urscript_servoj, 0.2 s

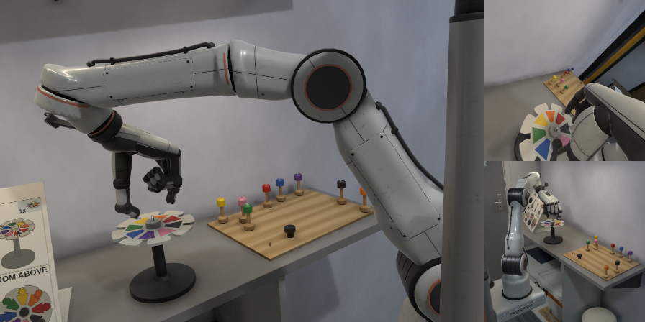R joints -48 21 71 -85 136 65, 509 301 185, 0 -3 -100, 29 -96 3, 43, tips 24 24 167, 21 114 172, 9 62 105, -14 57 93, -31 55 83. Torso joints 375. Base. Camera -257 548 469, 82 -51 -26, -55 -83 -10
servoj([-0.8326, 0.3743, 1.2340, -1.4819, 2.3748, 1.1312])
rq_move(174)
set_thumb([0.024, 0.024, 0.167])
set_index([0.021, 0.114, 0.172])
set_middle([0.009, 0.062, 0.105])
set_ring([-0.014, 0.057, 0.093])
set_little([-0.031, 0.055, 0.083])
set_torso([0.375])
set_base([0.000, 0.000, 0.0000])

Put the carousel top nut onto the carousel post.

rq_move(82)
set_thumb([0.023, -0.013, 0.176])
set_index([0.022, 0.146, 0.177])
set_little([-0.030, 0.055, 0.084])
set_base([0.000, 0.000, 0.0003])
